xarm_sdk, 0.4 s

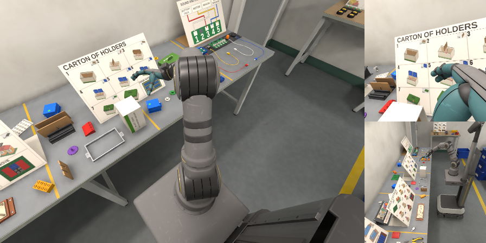R 497 -75 1007, 0 86 -50, 100 0 0, 81, tips 13 -24 95, 18 103 95, 3 103 97. Base. Head -40 55. Camera -5 112 1467, 44 -37 -82, -64 -77 0
arm.set_servo_cartesian([496.6, -74.6, 1006.7, -179.8, -59.8, 89.8])
arm.set_gripper_position(850)
arm.move_thumb(12.9, -23.7, 95.4)
arm.move_index(17.7, 102.9, 95.4)
arm.move_middle(3.3, 103.0, 97.1)
base.move(0.0, 0.0, 0.0)
head.move(-40.0, 54.9)

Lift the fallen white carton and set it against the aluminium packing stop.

arm.set_servo_cartesian([496.9, -70.4, 945.0, -179.9, -59.7, 89.4])
arm.move_thumb(12.8, -21.8, 96.3)
arm.move_index(17.6, 100.9, 97.2)
arm.move_middle(3.3, 101.6, 98.3)
base.move(0.1, -0.1, 0.0)
